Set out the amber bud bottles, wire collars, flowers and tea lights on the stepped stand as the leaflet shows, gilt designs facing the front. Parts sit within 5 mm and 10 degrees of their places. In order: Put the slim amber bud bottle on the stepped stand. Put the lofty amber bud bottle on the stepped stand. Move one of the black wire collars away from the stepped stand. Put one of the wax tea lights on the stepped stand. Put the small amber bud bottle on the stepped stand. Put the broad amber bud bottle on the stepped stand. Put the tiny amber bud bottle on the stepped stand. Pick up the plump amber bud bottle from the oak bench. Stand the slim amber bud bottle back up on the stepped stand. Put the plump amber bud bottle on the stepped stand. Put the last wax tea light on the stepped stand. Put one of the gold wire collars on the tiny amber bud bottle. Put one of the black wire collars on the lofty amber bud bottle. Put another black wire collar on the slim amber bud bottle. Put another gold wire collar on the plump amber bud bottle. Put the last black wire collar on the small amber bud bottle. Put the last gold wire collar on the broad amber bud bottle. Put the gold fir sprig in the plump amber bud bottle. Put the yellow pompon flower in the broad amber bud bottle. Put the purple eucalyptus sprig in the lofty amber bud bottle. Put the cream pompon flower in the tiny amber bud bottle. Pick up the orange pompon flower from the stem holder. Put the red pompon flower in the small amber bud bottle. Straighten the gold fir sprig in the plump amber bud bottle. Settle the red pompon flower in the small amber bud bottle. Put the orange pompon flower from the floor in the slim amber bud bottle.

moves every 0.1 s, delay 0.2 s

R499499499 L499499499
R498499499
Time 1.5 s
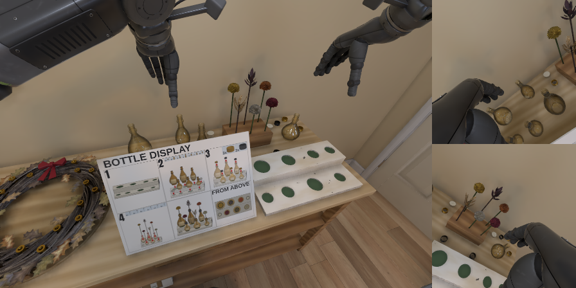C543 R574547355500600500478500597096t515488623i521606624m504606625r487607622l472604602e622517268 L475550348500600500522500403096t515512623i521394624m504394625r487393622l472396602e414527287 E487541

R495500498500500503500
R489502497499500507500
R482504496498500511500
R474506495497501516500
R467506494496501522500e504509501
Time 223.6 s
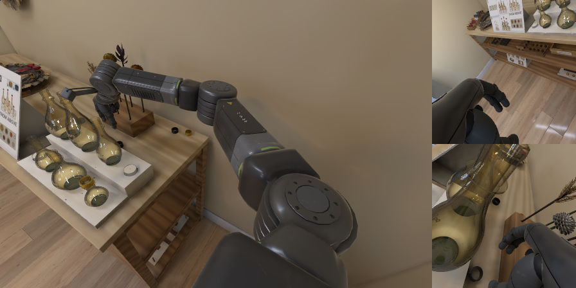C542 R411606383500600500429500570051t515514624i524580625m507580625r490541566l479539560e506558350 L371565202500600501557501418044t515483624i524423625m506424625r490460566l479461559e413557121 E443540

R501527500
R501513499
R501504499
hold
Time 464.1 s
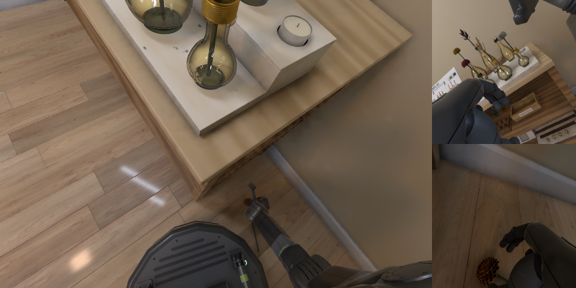C567 R583735261481598508596517521060t515509624i524584625m507584625r490540566l479539559e578619209 L417522239531591529432542440053t515487624i524419625m506419625r490459566l478461559e383531149 E483541

R497515502
R497514502
R497512501
R499507500
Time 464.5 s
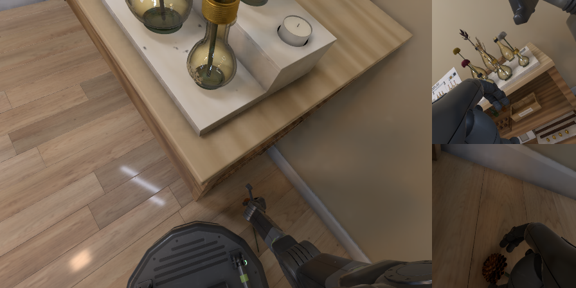C567 R582741261481598508596517521060t515509624i524584625m507584625r490540566l479539559e572621217 L417522239531591529432542440053t515487624i524419625m506419625r490459566l478461559e383531149 E483541

hold
hold
Rt500504500i500497500m500497500
Rt500509500i500492500m500492500
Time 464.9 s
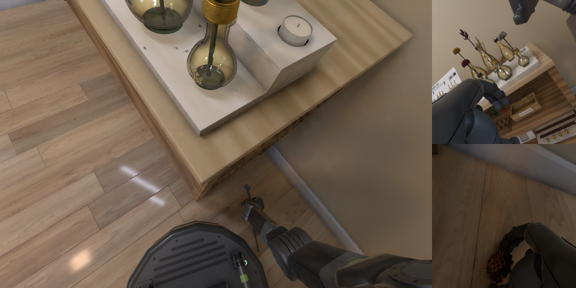C567 R581745262481598508596517521060t515509624i524584625m507584625r490540566l479539559e569621224 L417522239531591529432542440053t515487624i524419625m506419625r490459566l478461559e383531149 E483541

Rt500502500i500499500m500499500
Rt501511499i500495499m499495499r500500499l500500499
Rt502524496i499489499m499490498r500500497l500500497
Rt503536490i498481497m499482495
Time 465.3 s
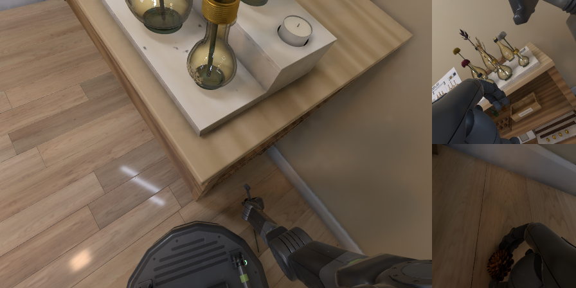C567 R581745262481598508596517521050t515515624i524580625m507580625r490540566l479539559e569621224 L417522239531591529432542440053t515487624i524419625m506419625r490459566l478461559e383531149 E483541

Rt503534489i498482497m500482495r500500497
Rt503535488i498481496m500480494r500500497l501501498
Ri499481495m500480494l501501498
Rt503530490i499483496m499482495r500500497l501501498
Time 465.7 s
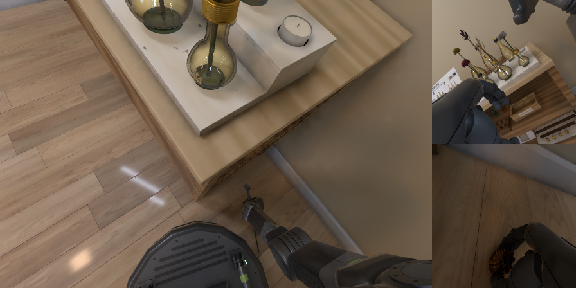C567 R581745262481598508596517521038t516523623i523575625m506576625r490540563l479539557e569621224 L417522239531591529432542440053t515487624i524419625m506419625r490459566l478461559e383531149 E483541

Rt502524493i499487498m499487497r500500497l500500498
Rt502516496i499493499m499492498l500500498
Rt501511498i500496500m500496499r499501497l500500498
Rt501506499i500498499m500498499l500500498
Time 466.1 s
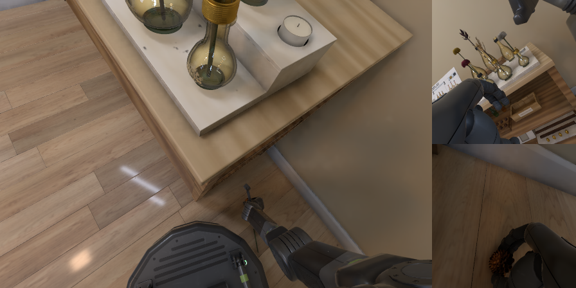C567 R581745262481598508596517521033t515524624i523572625m506573625r491540560l479540554e569621224 L417522239531591529432542440053t515487624i524419625m506419625r490459566l478461559e383531149 E483541

R500497500t501501500i500499500m500499500l500501498
R500492500t501500500i500501500m500501500r500502499l500501500
R500487500t500499500r500501501l500500501
R501483499t500501500i500498500m500498500r500500502l500499503
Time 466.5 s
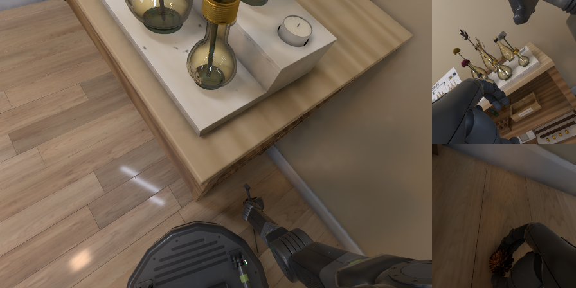C567 R581744262481598508596517521034t515524624i524573625m506573625r490541557l479541551e569621223 L417522239531591529432542440053t515487624i524419625m506419625r490459566l478461559e383531149 E483541

R501479498t500502500i500497500m500497500r500499503
R503474497t500507499i500495499m500495499r500500501
R503471497500500500500t500506499i500497499m500497499r500501499l501501499e521490471
R503469497t500504500i500498500m500498500e522489474
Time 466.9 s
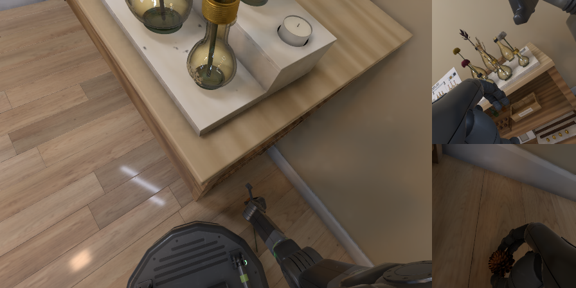C567 R581737261481598508596517520035t515523624i524573625m506573625r490541560l478540554e574620212 L417522239531591529432542440053t515487624i524419625m506419625r490459566l478461559e383531149 E483541

R502471497t501503500i500499500m500499500r500500499l501500500e519489478
R501477497t501502500i500500501r500499501
R501485498t501501500m500499500r500499503l500499502
R501493499r500499503l500499502
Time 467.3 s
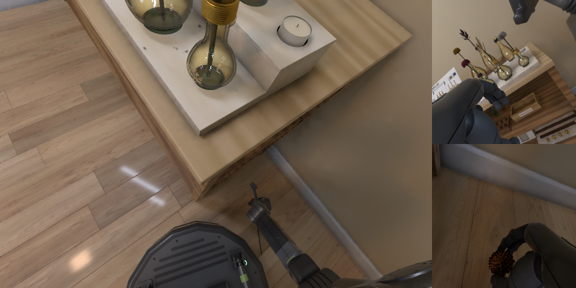C567 R582725260481598508596517521034t515523624i524572625m506572625r490542559l479541553e582616202 L417522239531591529432542440053t515487624i524419625m506419625r490459566l478461559e383531149 E483541

Rr500499503l500499503
Rt500501500
Rm500499500r500500502
Rt499500500l500500501
